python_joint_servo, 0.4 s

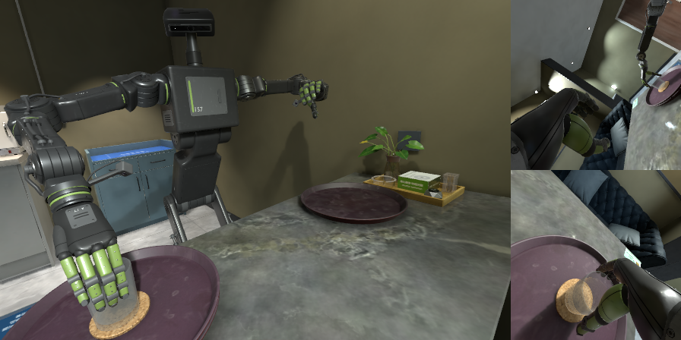R joints 49 71 -68 82 76 -35 4, 514 -453 97, -1 -1 -100, 99 15 -1, 96, tips 15 -11 124, 21 104 125, 4 104 126, -13 104 122, -28 102 103. L joints 110 84 -120 119 3 25 59, 442 195 355, 54 -53 -65, -9 73 -67, 55, tips 15 -12 125, 21 -81 126, 4 -82 125, -13 -82 122, -28 -85 109. Torso joints 455. Camera 963 -451 363, -77 59 -25, 62 78 -8
right.servo_j([0.857, 1.236, -1.183, 1.438, 1.332, -0.619, 0.071])
right.gripper.move(0.096)
right.move_thumb(0.015, -0.011, 0.124)
right.move_index(0.021, 0.104, 0.125)
right.move_middle(0.004, 0.104, 0.126)
right.move_ring(-0.013, 0.104, 0.122)
right.move_little(-0.028, 0.102, 0.103)
left.servo_j([1.911, 1.463, -2.094, 2.084, 0.053, 0.443, 1.035])
left.gripper.move(0.055)
left.move_thumb(0.015, -0.012, 0.125)
left.move_index(0.021, -0.081, 0.126)
left.move_middle(0.004, -0.082, 0.125)
left.move_ring(-0.013, -0.082, 0.122)
left.move_little(-0.028, -0.085, 0.109)
torso.move(0.455)

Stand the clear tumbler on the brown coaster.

right.servo_j([0.922, 1.326, -1.131, 1.575, 1.337, -0.749, 0.124])
right.move_thumb(0.015, -0.012, 0.124)
right.move_index(0.022, 0.106, 0.125)
right.move_middle(0.004, 0.106, 0.126)
right.move_ring(-0.013, 0.107, 0.122)
right.move_little(-0.028, 0.104, 0.102)
left.servo_j([1.912, 1.464, -2.094, 2.084, 0.053, 0.442, 1.035])
left.move_thumb(0.015, -0.011, 0.125)
left.move_index(0.021, -0.082, 0.126)
left.move_ring(-0.013, -0.081, 0.122)
